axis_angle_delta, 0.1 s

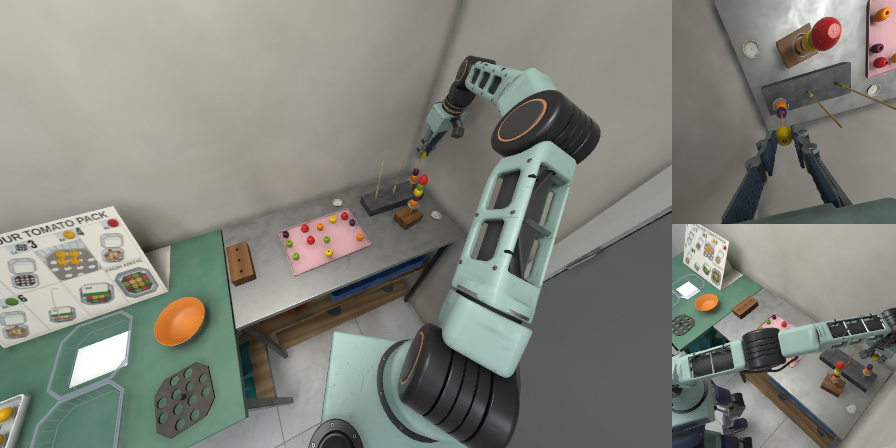R 740 -75 230, 22 13 -97, -50 87 0, 27. Camera -6 145 717, 60 8 -79, 14 -99 0

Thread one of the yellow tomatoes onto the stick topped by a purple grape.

position: 0.0 0.0 -4.0; gripper: 2.3
